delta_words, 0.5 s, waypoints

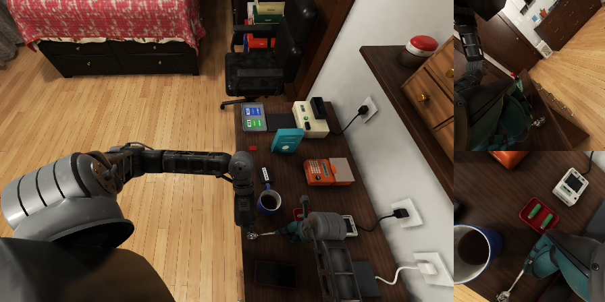R 192 744 84, -72 69 -6, 69 72 5, 0, tips 15 41 124, 18 54 125, 6 44 67, -10 40 59. L 60 691 111, 19 97 -17, 4 16 99, 0, tips 21 -44 81, 17 -48 124, 6 -44 74, -10 -40 66. Base. Camera 789, 0 87 50, 100 0 0

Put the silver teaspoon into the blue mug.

R right 12 up 69 away 1 tipaway 0 open 1t501512496i501487495m500500496r500501498 L left 41 up 43 away 101 tipaway 0t499500500i500500500m500500500r500500501 B500500500
